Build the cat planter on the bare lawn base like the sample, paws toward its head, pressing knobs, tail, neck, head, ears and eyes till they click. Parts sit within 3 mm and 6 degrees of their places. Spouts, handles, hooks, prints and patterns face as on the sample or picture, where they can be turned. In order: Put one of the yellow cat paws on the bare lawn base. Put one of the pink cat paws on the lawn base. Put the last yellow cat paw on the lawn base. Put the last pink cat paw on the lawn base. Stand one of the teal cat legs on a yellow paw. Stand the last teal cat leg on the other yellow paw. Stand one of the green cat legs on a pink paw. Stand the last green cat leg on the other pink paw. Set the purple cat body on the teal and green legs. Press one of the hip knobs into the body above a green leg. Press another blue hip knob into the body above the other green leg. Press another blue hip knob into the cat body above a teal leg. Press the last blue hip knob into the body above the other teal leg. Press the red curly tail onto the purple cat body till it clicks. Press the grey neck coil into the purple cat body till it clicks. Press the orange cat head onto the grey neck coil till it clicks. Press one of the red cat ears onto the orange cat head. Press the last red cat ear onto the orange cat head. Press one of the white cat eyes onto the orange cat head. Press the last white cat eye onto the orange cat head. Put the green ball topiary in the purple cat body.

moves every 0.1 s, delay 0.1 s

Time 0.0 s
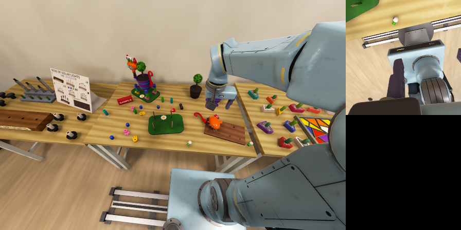C551 R536588339500600499600500491072e547513261

hold
R494503500
R484509500499499500500
R471517500497498500500
R461525500495496499471
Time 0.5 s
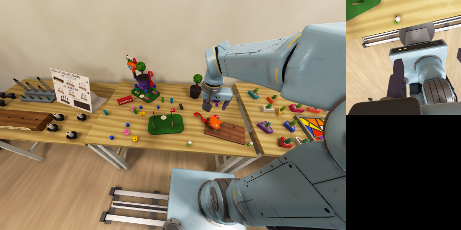C551 R531590339500600498600500492072e546513263

R455529500494494499500
R454530500494494499500
R454530500494494499500
R454530499493493499500
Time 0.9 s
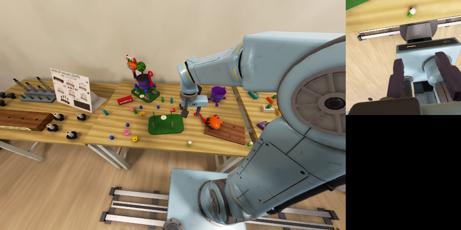C551 R512603338503599489600498500043e543514276

R454530499493493499500
R453530500493494500500
R454529500493494500500
R454529500493494499500
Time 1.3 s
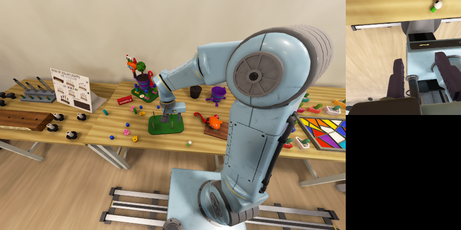C551 R491616338505598479599497511043e535519295

R454529499494494499500
R454530499494493499500
R455530500493494499500
R455530500493494500500
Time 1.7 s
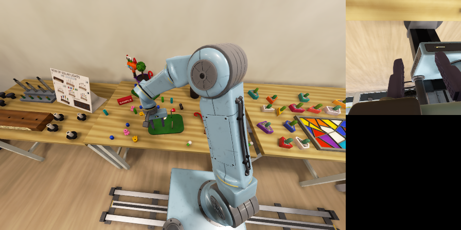C551 R472629337510595470598496521043e522530312

R454530499493493500500
R454529499493493499500
R455529500494494499500
R455531500494494499500
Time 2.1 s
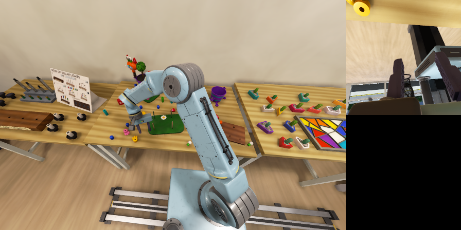C551 R451641337515591461595498531043e506546324

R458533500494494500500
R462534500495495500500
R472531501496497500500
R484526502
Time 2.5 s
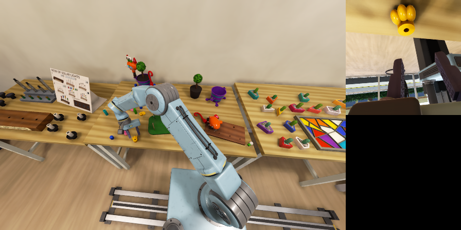C551 R434656337519587455592499538043e489567330

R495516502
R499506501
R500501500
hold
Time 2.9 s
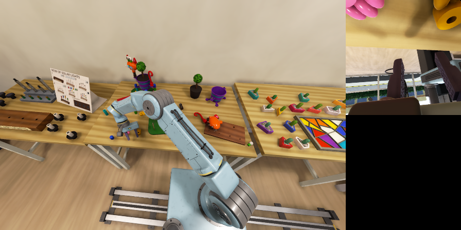C551 R431662337519587454592500539043e485575331

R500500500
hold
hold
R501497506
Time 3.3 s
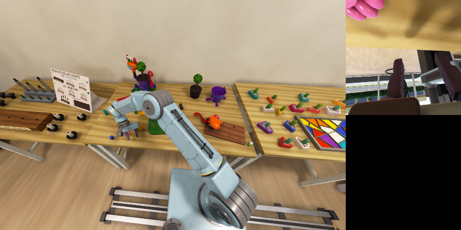C551 R431662337519587454592500538043e485575331

R502493515500502500500
R503490527500505500500
R505490536500507500500
R506499532500506500500
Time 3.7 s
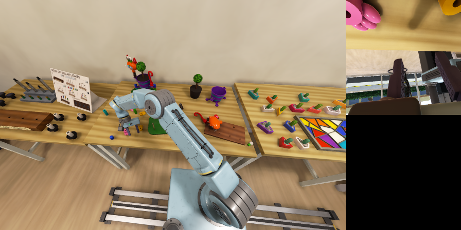C551 R432658346517587453594500534043e486576333

R506511518500504500500
R504513506
R502506502
R501501500
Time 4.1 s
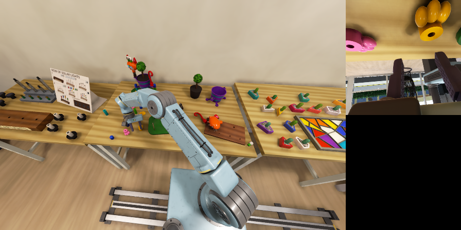C551 R434661353515587452596500529043e488581336

hold
hold
R501497503
R501492507500501500500
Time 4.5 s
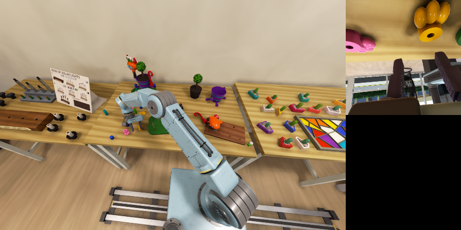C551 R435661353515587452596500529043e488581336

R503491511
R505495514500501500500
R506502512
R505509506
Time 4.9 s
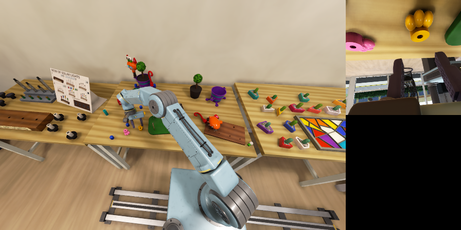C551 R436659358514587452596500528043e489581337

R503509502
hold
hold
R500501500
R502506500500501500500
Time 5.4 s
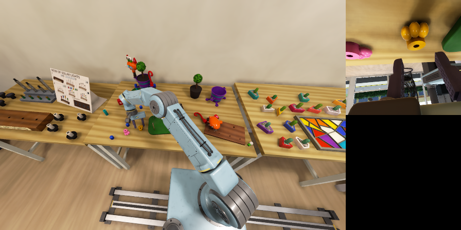C551 R437661359514587452596500528043e489583338

R504511500500502500500
R504514501
R503514501499501500500
R502512501
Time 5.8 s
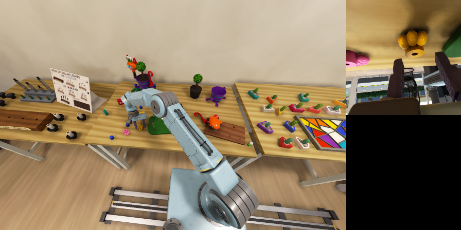C551 R438665359513587452597500526043e490584339

R502509501
R502504500
hold
R500500500
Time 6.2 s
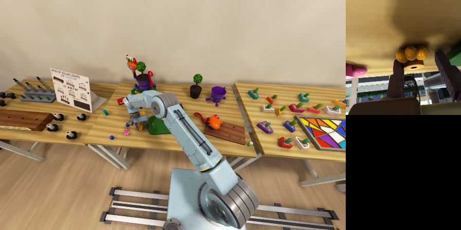C551 R440669359513586451597500525043e490587340

R499500500500500500477
hold
R500500500
hold
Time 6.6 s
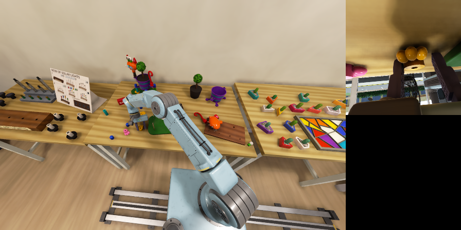C551 R439669359513586451597500525033e490587340

hold
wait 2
R500500500500500500490
hold
hold
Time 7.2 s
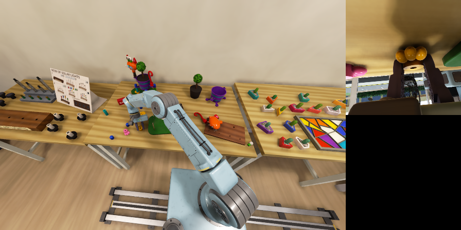C551 R439669359513586451597500525026e490587340

hold
hold
R500488500
R501476500500501500500
R505467500501506500500
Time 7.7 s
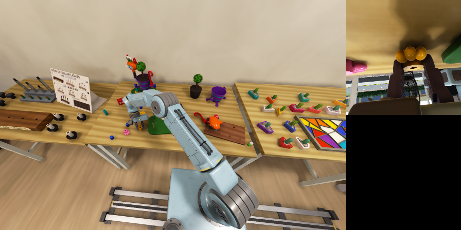C551 R440666359512586451597500525026e491585340

R509466500500512500500
R512470500499517500500e524470501
R513476501499519500500e526472501
R515479501500519500500e525472499
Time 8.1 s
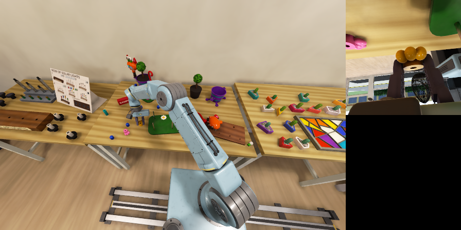C551 R443653359503586449600500506026e497573339

R516480501500519500500
R517482501500519500500
R518483502500520500500
R519484502500520500500
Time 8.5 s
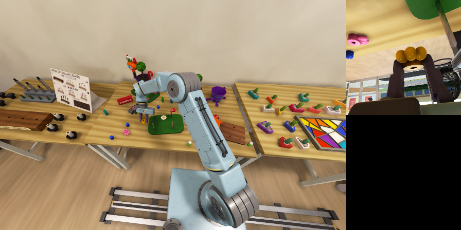C551 R450644360488586451597500477026e508561338

R520486502500519500500
R521488501500519500500
R522489501500519501500
R523491502500519501500
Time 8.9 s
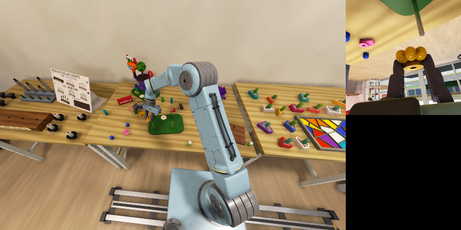C551 R459638360474586457586500449026e518550334

R523492503499519500500
R524493503499519500500
R524494503500519500500
R525495502500519500500
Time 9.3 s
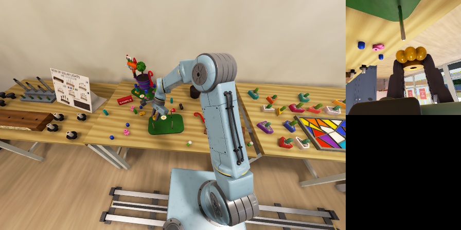C551 R471635362462586467565500424026e529540327

R525496502500519500500
R525498503500519500500
R525498503500519500500
R525499503500519500500
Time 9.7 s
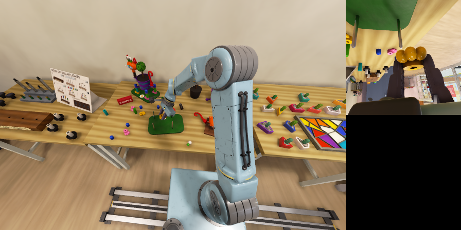C551 R480634363454586477544500410026e534535323

R525501502500519500500
R526505502500519500500
R525509503500518500500
R519514502500512500500
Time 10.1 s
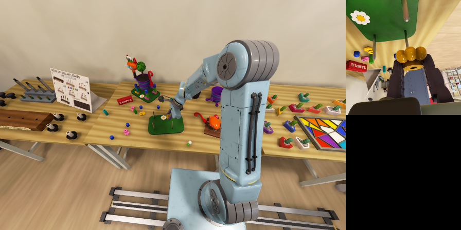C551 R491635364450586491517500401026e539531318

R513517501500506499500
R506512501
hold
hold
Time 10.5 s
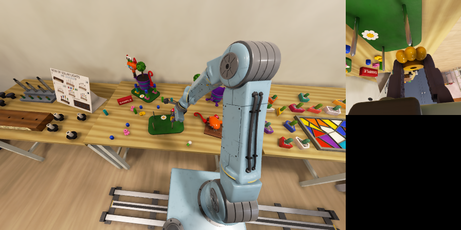C551 R496641365450586496508499400026e542532320

hold
R499507500500499500500
R499514499499498500500
R499514500499498500500
R500510500
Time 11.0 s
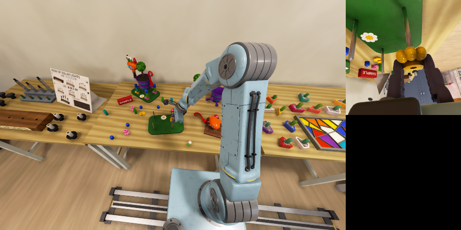C551 R496644364450586494510499400026e542535324

R500510499
R500513499
R500519500
R500525500
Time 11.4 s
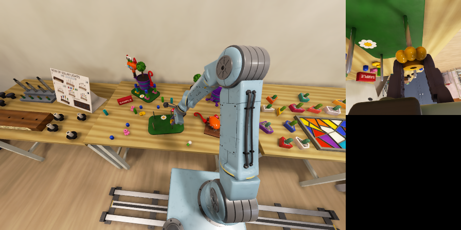C551 R496649364450586494510499401026e542537326

R500529500
R500529499
R500524499
R500518499
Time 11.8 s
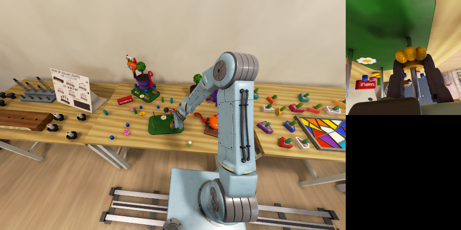C551 R495660364450586494510499401026e544545335

R500512499
R500508499
R500504499
hold
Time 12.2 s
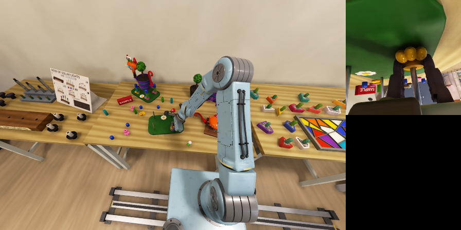C551 R495666364450586494510499401026e546549339

hold
R500500500
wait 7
R500500500500500500513
hold
hold
